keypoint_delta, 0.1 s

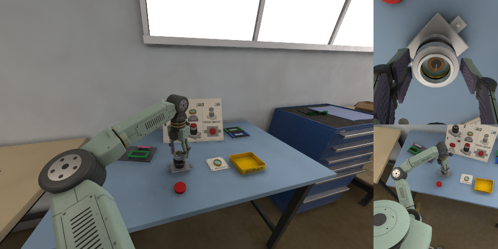R -37 382 486, 0 100 0, -85 0 53, 65. Base. Camera 476, 0 42 91, 100 0 0

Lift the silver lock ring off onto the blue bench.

R500500500471500472530500529 B500500500
